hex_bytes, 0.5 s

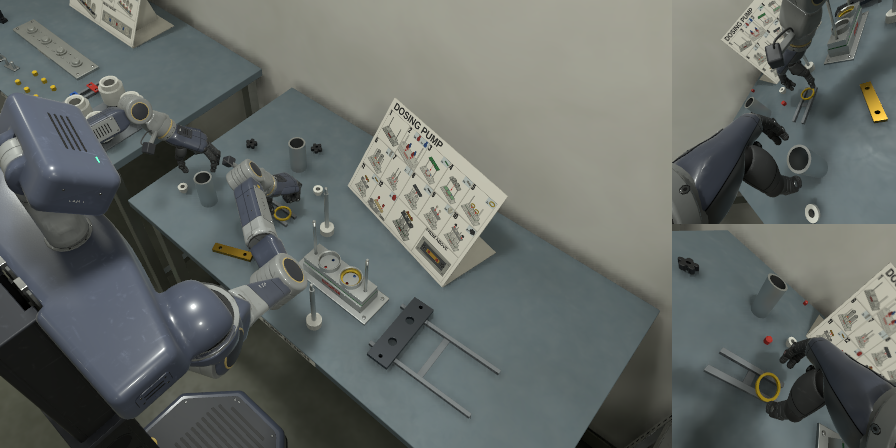R -154 1202 992, 0 100 0, 68 0 74, 61, tips 15 9 125, 23 85 126, 6 85 125, -10 40 66, -22 39 60. L -376 1126 1054, 0 100 0, -99 0 -14, 58, tips 15 -10 125, 24 -83 125, 6 -84 126, -10 -40 66, -22 -39 59. Base. Camera 2123, 0 79 61, 100 0 0

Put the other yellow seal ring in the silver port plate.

7F97DA9808008008005BC80080080080080080080080080080080080080080080080080080080080080064D800800800800800800800800800800800800800800800800800800
